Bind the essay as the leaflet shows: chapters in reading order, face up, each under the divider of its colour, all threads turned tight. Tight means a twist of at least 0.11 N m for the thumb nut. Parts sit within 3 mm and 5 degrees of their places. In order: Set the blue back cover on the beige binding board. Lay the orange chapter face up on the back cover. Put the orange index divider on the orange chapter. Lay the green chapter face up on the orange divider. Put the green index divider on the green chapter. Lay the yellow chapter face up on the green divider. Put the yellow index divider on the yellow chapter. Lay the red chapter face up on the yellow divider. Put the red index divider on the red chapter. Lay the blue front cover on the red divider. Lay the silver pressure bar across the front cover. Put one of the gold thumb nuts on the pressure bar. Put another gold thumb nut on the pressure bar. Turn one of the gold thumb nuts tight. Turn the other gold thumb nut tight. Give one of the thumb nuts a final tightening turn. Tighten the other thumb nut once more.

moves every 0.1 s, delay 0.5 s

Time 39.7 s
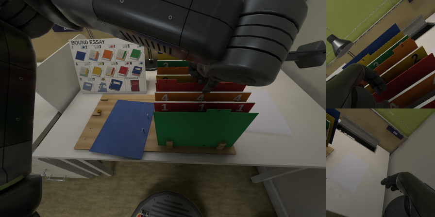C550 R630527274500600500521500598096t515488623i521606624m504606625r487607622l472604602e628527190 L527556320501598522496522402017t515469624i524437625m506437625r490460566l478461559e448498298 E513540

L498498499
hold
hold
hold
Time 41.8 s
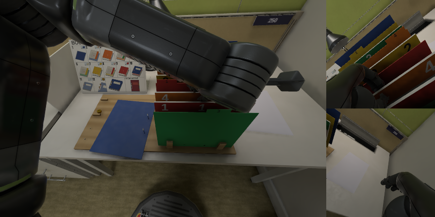C550 R631527274500600500521500598096t515488623i521606624m504606625r487607622l472604602e628527190 L527565318501598522496522402005t515462623i523442625m506442624r490460565l479461559e450502301 E513540

Lt500497499i500503499m500502499r500499501l500500501
Lt501489496i499506498m499505497r500499498l500499498
Lt502484494i498508497m499507496r500500497
Lm499507497r500500497
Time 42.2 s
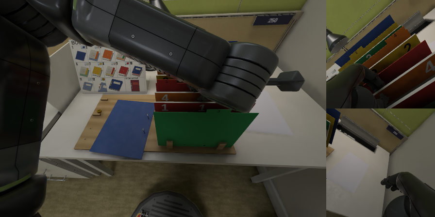C550 R631527274500600500521500598096t515488623i521606624m504606625r487607622l472604602e628527190 L527566318501598521496521402001t516460623i523444624m507444624r490460563l479461558e450502301 E513540

Li498508497r500500497l501499498
Ll501499498
Lr500500497l500500498
Ll500500498
Lr500499497l500500498
L497493500497500500500
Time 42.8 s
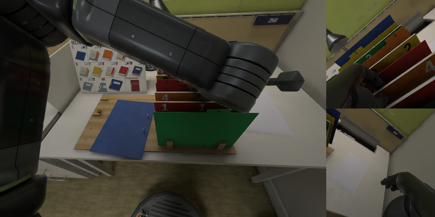C550 R631527274500600500521500598096t515488623i521606624m504606625r487607622l472604602e628527190 L527565318501598521496521402000t515460623i523444625m506444624r490459560l479460555e450502301 E513540

L495483500490500501500e489496498
L488472501486500500500m500508496r499499499l500499499e479494497
L478465502486500500500
L464466503490500500500
L450475503495500500500
L438483504498500500500
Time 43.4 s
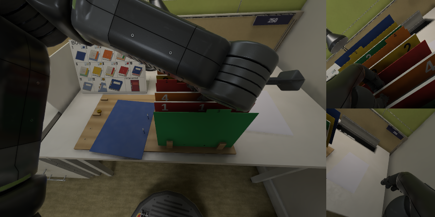C550 R630527274500600500521500598096t515488623i521606624m504606625r487607622l472604602e628527190 L526563318500599515496515401000t515460623i523445624m506444624r491459557l479459552e448501301 E513540

L431490504e434510486
L427493504e432515480
L427495503e433521476
L428495503t501484494m499506498r500499499e437527473
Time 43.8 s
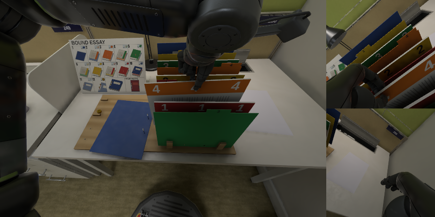C550 R630527274500600500521500598096t515488623i521606624m504606625r487607622l472604602e628528190 L515552319500600501496501400000t516460623i523445624m506445624r490458556l478458551e430500300 E513540

L428495503e441532468
L432495504499498500500
L440497504497496498500
L455498505494491496500i499508497m500507496
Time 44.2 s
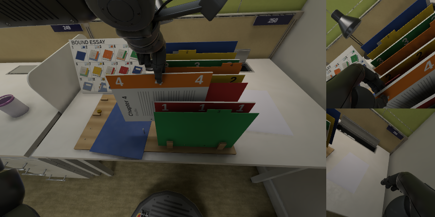C550 R631527274500600500521500598096t515488623i521606624m504606625r487607622l472604602e628528190 L486548321501600500496500400000t516460623i523445624m506445624r490458556l478458551e401507291 E513540

L470501506490486493500
L482503507487482490500
L489505507485480489500
L491505506485479489500
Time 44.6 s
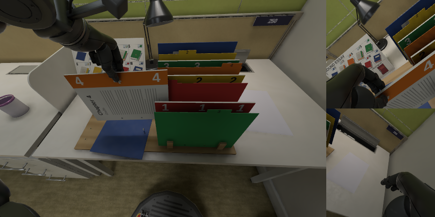C550 R631527274500600500521500598096t515488623i521606624m504606625r487607622l472604602e629528190 L454546322503600498499498400000t515460623i523445624m505445624r490457556l478458551e379522278 E513540

L491505506485479488500e499502499
L491506505485479488500e498503498
L491505505485479488500t501482493i499508498m500506498e497505498
L491505505485479488500
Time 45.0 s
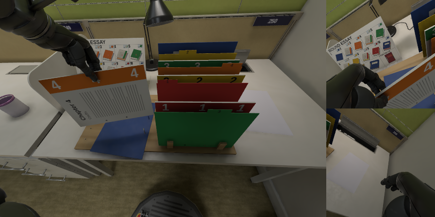C550 R631527274500600500521500598096t515488623i521606624m504606625r487607622l472604602e628528190 L445548324519597483521479405000t515461623i523445624m506446624r490457556l478458551e376527276 E513540

L491506505485479488500
L491507504485479488500
L491506504485479488500
L491506503485479487500
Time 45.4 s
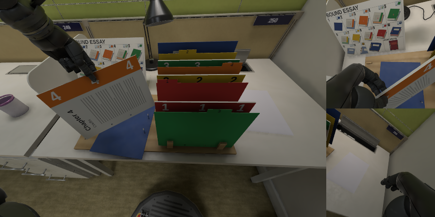C550 R631526274500600500521500598096t515488623i521606624m504606625r487607622l472604602e628528190 L442550326542586472542454422000t515461624i523445625m506446623r490457556l478458551e375529275 E513540

L492506503485479487500
L492508503485480488500
L493511502486482487500t502480491i498506497
L494519501489486486500
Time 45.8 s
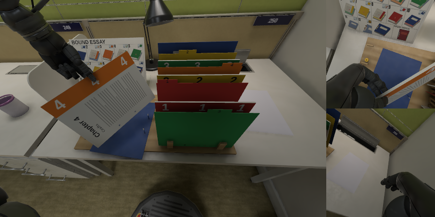C550 R631527274500600500521500598096t515488623i521606624m504606625r487607622l472604602e628528190 L440553328563572471552433447001t515462624i524446625m506446624r490457556l478458551e373532274 E513540

L494528501492490486500
L495536501494495485500
L497541500496498485500
L498540500497499486500
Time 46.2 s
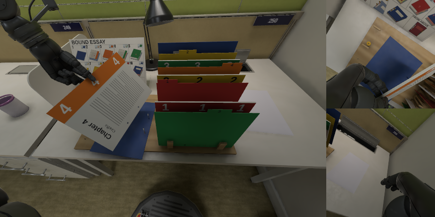C550 R631526274500600500521500598096t515488623i521606624m504606625r487607622l472604602e628528190 L437556330582553480549415479001t515462624i524446625m506446624r490457556l478458551e371537271 E513540

L498534499498500488500
L499523499499500492500
L499510500500500496500
hold
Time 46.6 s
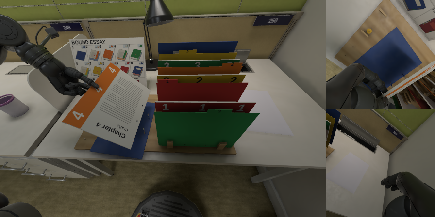C550 R631526274500600500521500598096t515488623i521606624m504606625r487607622l472604602e629528190 L436568330594532486532405495001t515462624i523446624m506445624r490457556l478458551e367545264 E513540

hold
hold
hold
hold
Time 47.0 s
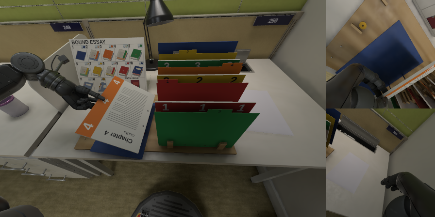C550 R631526274500600500521500598096t515488623i521606624m504606625r487607622l472604602e629528190 L435581330597517485517402497001t515462624i523446624m506445624r490457556l478458551e366548262 E513540

L502498500
hold
hold
hold
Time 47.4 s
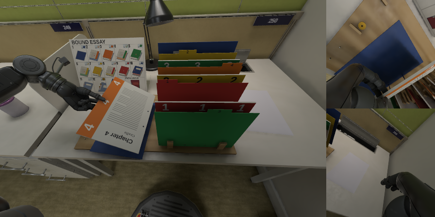C550 R631526274500600500521500598096t515488623i521606624m504606625r487607622l472604602e629528190 L435581330597518485517402497001t515462624i523446624m506445624r490457556l478458551e366548262 E513540

L499503499500500498500
L498508500499499497500
L496511500499499497500
L496512500499499497500
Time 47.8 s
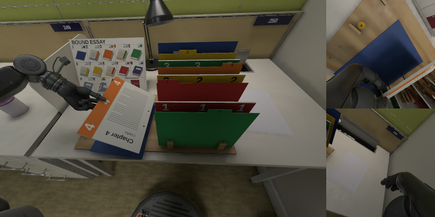C550 R631526274500600500521500598096t515488623i521606624m504606625r487607622l472604602e629528190 L436581331597518485517402497001t515462624i523446624m506445624r490457556l478458551e366548262 E513540

L496512500499499497500t503480492i499506498m500506498
L497510500
L498507500
L499505500499501500500
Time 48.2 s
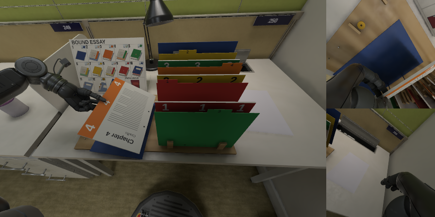C550 R631526274500600500521500598096t515488623i521606624m504606625r487607622l472604602e629528190 L435584331598515486515401498001t515462624i523446624m506445624r490457556l478458551e366549262 E513540

L499502501499502500500
L500500501498503500500
L500499500498504500500
L500498500498504500500
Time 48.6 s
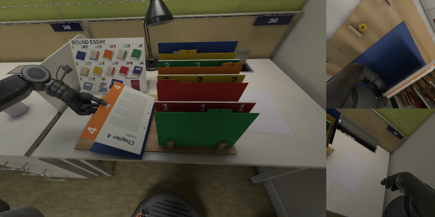C550 R631526274500600500521500598096t515488623i521606624m504606625r487607622l472604602e629528190 L434588331598513487513401499001t516461624i524445625m507445624r490457556l478458551e366549261 E513540

L499498500
L499498500500500500500
L499498499502497500500
L499498499503495499500
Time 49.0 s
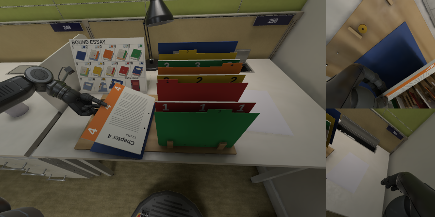C550 R631526274500600500521500598096t515488623i521606624m504606625r487607622l472604602e629528190 L433589331598513483513401501001t516461624i524445625m507445625r490457556l478458551e367549264 E513540

L499498498502495499500
L499499499502495500500
L498500500502497501500
L497502500500499502500
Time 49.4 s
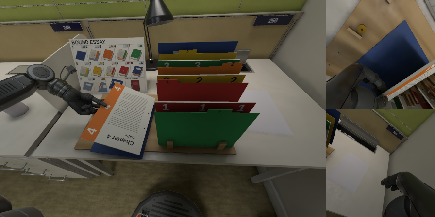C550 R631526274500600500521500598096t515488623i521606624m504606625r487607622l472604602e629528190 L433589331598513482514401501001t515461624i524445625m507445625r490457556l478458551e367549264 E513540

L497504501499502504500
L496507501499503505500
L495512501500502504500
L495518501500501504500t503481491m499507496
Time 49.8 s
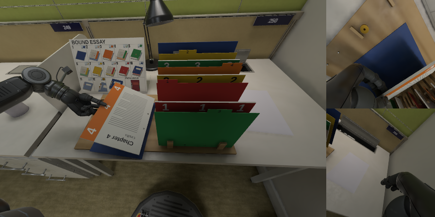C550 R631526274500600500521500598096t515488623i521606624m504606625r487607622l472604602e629528190 L433589331598514489514401498001t516461624i524445625m507445625r490457556l478458551e365550260 E513540

L496521500501501504500
L497521500501500504500
L499514499
hold
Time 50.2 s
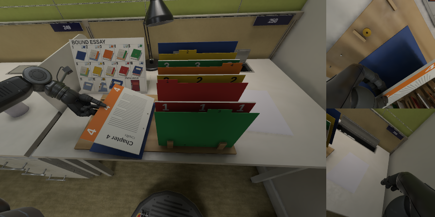C550 R631527274500600500521500598096t515488623i521606624m504606625r487607622l472604602e628528190 L431593331597520486520402499000t516460624i524445625m507445625r490457556l478458551e366549262 E513540

Lt502483493i498509496m499508496
hold
hold
L500502500501500502500
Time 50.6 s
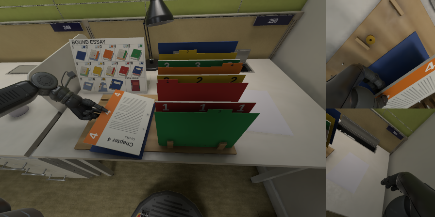C550 R631526274500600500521500598096t515488623i521606624m504606625r487607622l472604602e629528190 L429601331596525486525403498000t516459623i524444625m507444625r490457556l478458551e366550263 E513540

L500506500501500504500
L500510500501500506500
L500512500501500507500
L500512501501500508500
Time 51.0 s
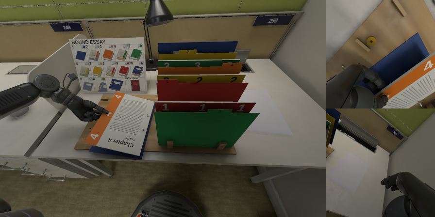C550 R631526274500600500521500598096t515488623i521606624m504606625r487607622l472604602e629528190 L429601331596525486525403498000t516459623i524444625m506444624r490457556l478458551e366550263 E513540

L501512501501500509500
L501510500501500509500
L501507499501500508500t502488495i498507498m499507497
L500503500501500505500t501496499i499503499m500503499
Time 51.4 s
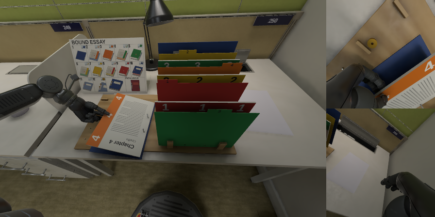C550 R631526274500600500521500598096t515488623i521606624m504606625r487607622l472604602e629528190 L429606332593533486533406496000t516459623i524444625m506444625r490457556l478458551e367550264 E513540

L500499500t500501500i500500499m500500499
L499497500t500502500i500500499m500500499
L498497500t500503500i500499499m500499499
L496497501t500503500i500499500m500499499
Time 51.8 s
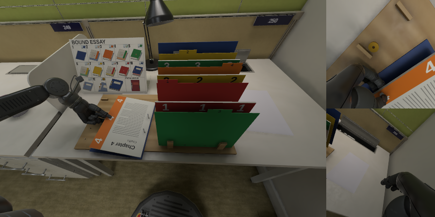C550 R631526274500600500521500598096t515488623i521606624m504606625r487607622l472604602e629528190 L429611332589545487544411495000t516458622i524443625m506443625r490457556l478458551e367550265 E513540

L494498501i500499500
L491499501
L490499501
L488499501
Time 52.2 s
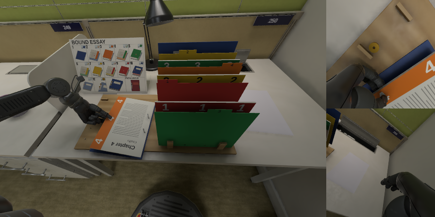C550 R631526274500600500521500598096t515488623i521606624m504606625r487607622l472604602e628528190 L429611332588546487546411495004t515460623i524441625m506441625r490457556l478458551e367550265 E513540

L488499501m500501500
L492499501
Lt500502501r500501502l500501502
Lt500504501r500502506l500501503
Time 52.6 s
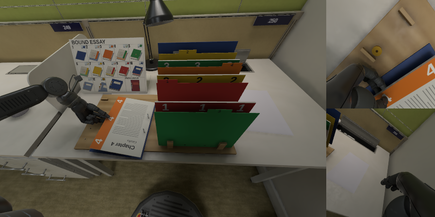C550 R631526274500600500521500598096t515488623i521606624m504606625r487607622l472604602e629528190 L425611333588546487546411495008t515462623i524439625m506439625r490457556l478458551e367550264 E513540

Lt500504501m500499500r500501504l501503504
Lr500502504l501501505
Lr500501505
L500500500t500501501i500499501l500500503
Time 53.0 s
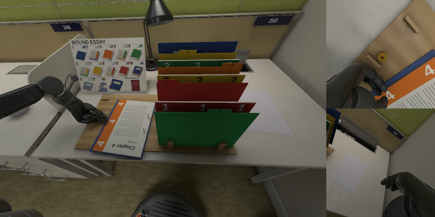C550 R631526274500600500521500598096t515488623i521606624m504606625r487607622l472604602e629528190 L422610333588546487546411495008t515462623i524440625m506440625r490458556l478459552e367550264 E513540

Lr500499503
Ll500500501
Lr500500501
hold
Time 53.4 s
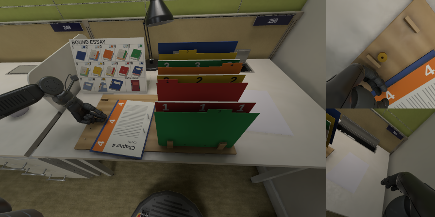C550 R631526274500600500521500598096t515488623i521606624m504606625r487607622l472604602e629528190 L422611333588546487546411495012t515466624i524440625m506439625r490460563l479461557e367550264 E513540

hold
L498486501500500501500t500501500
L497472501501501502500t500502500i500499500m500499501
L501462503505503505500
L508459505508506510500m500499500
L518459507511510515500
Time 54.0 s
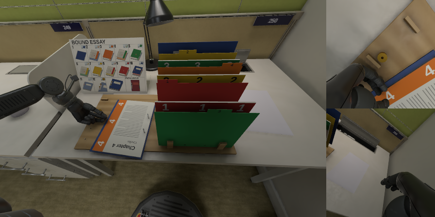C550 R631526274500600500521500598096t515488623i521606624m504606625r487607622l472604602e629528190 L422611333588546487546411495013t515467625i524439626m506439625r490460566l478461559e367550264 E513540

L526463508514512519500
L530465509516513521500e512482525
L531465509517514522500e515478528
L532465508518514522500e520476528
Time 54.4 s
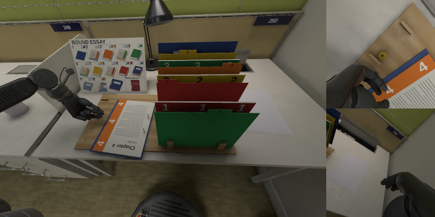C550 R631526274500600500521500598096t515488623i521606624m504606625r487607622l472604602e629528190 L423597334583554487552416487016t515469625i524438626m506438626r490460566l478461559e367548264 E513540

L532466508518514522500e524474530
L532466508517514522500
L532467507517514522500
L531467507517514522500
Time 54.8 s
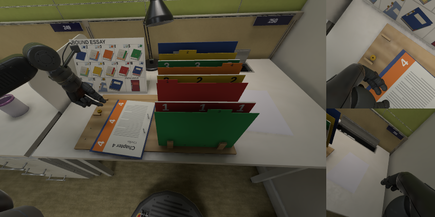C550 R631527274500600500521500598096t515488623i521606624m504606625r487607622l472604602e629528190 L432585338564576487568437463016t515469625i524438626m506438625r490460566l478461559e371542274 E513540

L531468506517514522500
L531468506517513522500
L530469506517514522500e535471515
L531470506517514522500e535465508
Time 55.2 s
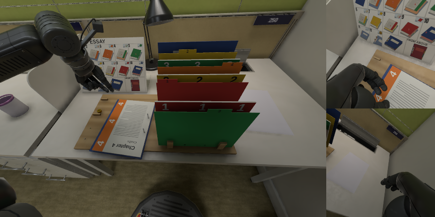C550 R631526273500600500521500598096t515488623i521606624m504606625r487607622l472604602e628527190 L444570341533594499572474436016t515469625i524438626m506438625r490460566l478461559e382530285 E513540

L532472505516514520500e535465503
L539477503511515515500e535472504
L547483502506516510500e536481507
L555490500500516504500e537489510
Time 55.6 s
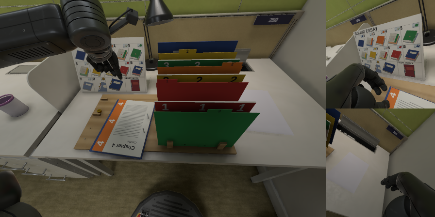C550 R631526274500600500521500598096t515488623i521606624m504606625r487607622l472604602e628527190 L458555346498597523556520420016t515469625i524438626m506438625r490460566l478461559e396518294 E513540

L563497498495516500500e539495512
L569499498492517497500e541499513
L568500497491517496500e540501511
L565502496491515497500e541508513
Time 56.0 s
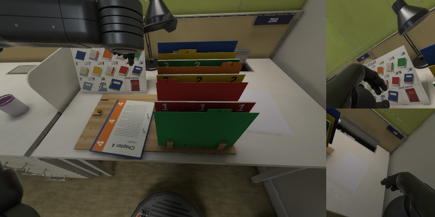C550 R631527274500600500521500598096t515488623i521606624m504606625r487607622l472604602e628528190 L472546349483590540533544416016t515469625i524438626m506438625r490460566l478461559e412506297 E513540

L561505496493513497500i500499499m500499500e542511512
L549509497495509497500e536509508
L535509497498505498500i500499500
L518505498
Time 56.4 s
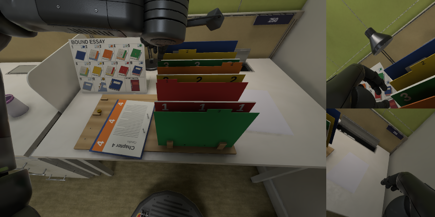C550 R631527274500600500521500598096t515488623i521606624m504606625r487607622l472604602e628527190 L500544348492593536511537408016t515469625i524438626m506438625r490460566l478461559e429504302 E513540

L505501499t500501500
L498499500500500499500
hold
hold
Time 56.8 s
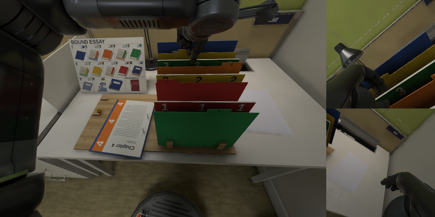C550 R631527274500600500521500598096t515488623i521606624m504606625r487607622l472604602e628527190 L524548347500596528497528404017t515469625i524437625m506437625r490460566l478461559e445508305 E513540

L499499499
hold
L498498498
hold
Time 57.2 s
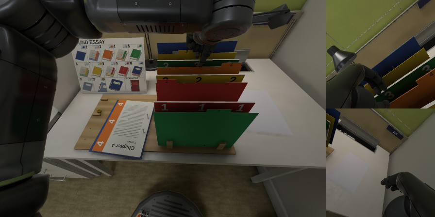C550 R630527274500600500521500598096t515488623i521606624m504606625r487607622l472604602e628527190 L528549347501596528496528404018t515470625i524437626m506437625r490460566l478461559e446508306 E513540

hold
hold
L498503499t500499500i500501500
L498507499t500498500
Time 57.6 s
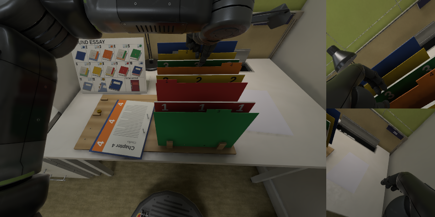C550 R631527274500600500521500598096t515488623i521606624m504606625r487607622l472604602e628527190 L528549347501596528496528404018t515470625i524437626m506437625r490460566l478461559e446508306 E513540

L499511498i500501500m500501500
L499512498i500502500m500502500
L499512498
L499512498t500497500i500503500m500502500
L499511498t500497499m500501500
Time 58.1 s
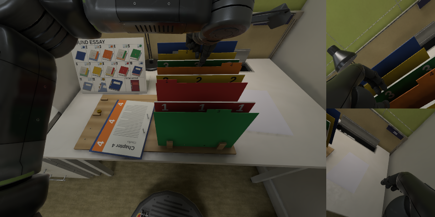C550 R631527274500600500521500598096t515488623i521606624m504606625r487607622l472604602e628527190 L527550346501596528496528404017t515469625i524437626m506437625r490460566l478461559e446509306 E513540

L498509498t501491497i499505498m500503499r500500499l501500499
L498505499t501485495i498508497m500505498r500500497l501500497
Lm500505498
Lr500500497l501500497
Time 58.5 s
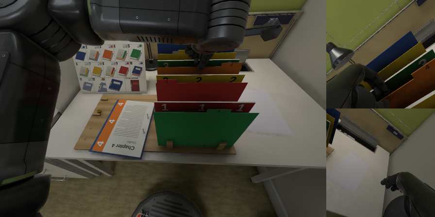C550 R631527274500600500521500598096t515488623i521606624m504606625r487607622l472604602e628527190 L527555346501596528496528404014t515468625i524439626m506439625r490460566l478461559e446511308 E513540

L499499499t501492497r500500497l500500498
Lt501489495i499506498m499504498l500500498
Lt501488495r500500497l500500498
Li499507498m499505498l500499498
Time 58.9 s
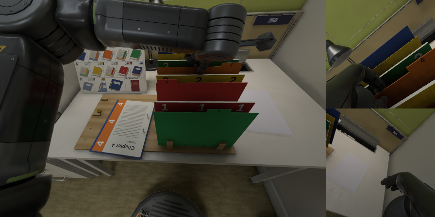C550 R631527274500600500521500598096t515488623i521606624m504606625r487607622l472604602e628527190 L527559345501596528496528404000t516458622i523445624m506444623r490460564l479461557e446513308 E513540

Lm500505498r500499497l500499498
Ll500499498
Lt502488495i499507497
Lm500505498r500499499l500499499
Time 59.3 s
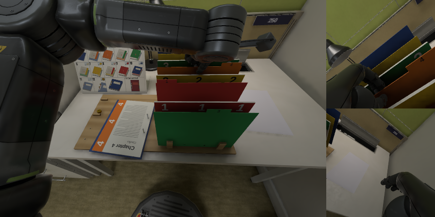C550 R631527274500600500521500598096t515488623i521606624m504606625r487607622l472604602e628527190 L527559345501596528496528404000t515457622i523445624m506444623r490460560l479460554e446513308 E513540

L499498498
L498497497499500500500
L497489499492500500500r499499499e499496498
L495481502485500500500e497494497
L488473503482500500500
L478469504483500501500
L464471505489501501500
